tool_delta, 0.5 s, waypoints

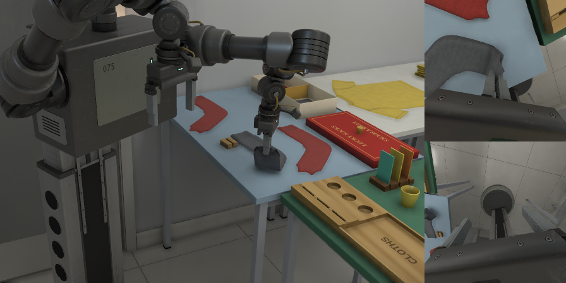R -80 442 1071, 0 100 0, -64 0 -77, 110. L 196 739 1486, 0 100 0, -32 0 -95, 5. Base. Camera 822, 1 43 90, 100 -3 0

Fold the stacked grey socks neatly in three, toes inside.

R500499500 L491420507486502473496 B500500500
